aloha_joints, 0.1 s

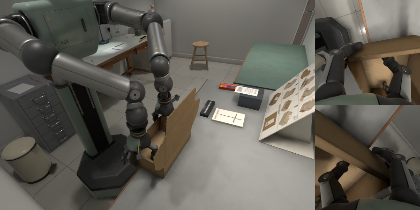R joints 86 6 -124 54 -64 17 -88, 618 -127 801, -6 -6 -100, -64 -77 8, 103, tips 0 -51 142, 23 20 147, 0 70 147, -23 48 147. L joints 84 7 -112 59 -72 7 -46, 594 82 826, -6 5 -100, 98 -17 -7, 93, tips 0 42 145, 23 -20 146, 0 -69 146, -23 -48 147. Torso joints 769. Base. Camera 998 -395 1388, -56 60 -58, 77 64 -9
[1.472, 0.120, -1.946, 1.033, -1.260, 0.125, -0.804, 0.74, 0.000, 0.042, 0.145, 0.023, -0.020, 0.146, 0.000, -0.069, 0.146, -0.023, -0.048, 0.147, 1.498, 0.099, -2.171, 0.935, -1.109, 0.289, -1.534, 0.81, 0.000, -0.051, 0.142, 0.023, 0.020, 0.147, 0.000, 0.070, 0.147, -0.023, 0.048, 0.147, 0.769, 0.000, 0.000, 0.000]

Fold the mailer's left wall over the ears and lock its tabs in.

[1.471, 0.122, -1.949, 1.028, -1.264, 0.125, -0.801, 0.71, 0.000, 0.039, 0.145, 0.023, -0.006, 0.141, 0.000, -0.069, 0.146, -0.023, -0.048, 0.147, 1.480, 0.057, -2.201, 0.873, -1.133, 0.322, -1.552, 0.82, 0.000, -0.052, 0.141, 0.023, 0.020, 0.147, 0.000, 0.069, 0.146, -0.023, 0.048, 0.147, 0.769, 0.000, 0.000, 0.001]
